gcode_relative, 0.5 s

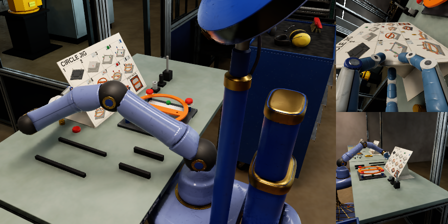R 615 -71 130, 3 -99 -10, 2 10 -99, 28, tips 0 -22 147, 19 11 146, -19 11 147. Base. Camera -188 760 747, 37 -76 -53, -90 -44 0

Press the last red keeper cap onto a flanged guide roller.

G91 G1 X-0.2 Y-6.3 Z-1.2 A0.0 B0.0 C0.0 S22.6
M100 (thumb) 0.0 4.0 0.0
M100 (index) -3.2 -1.6 -0.1
M100 (middle) 3.3 -1.6 -0.1
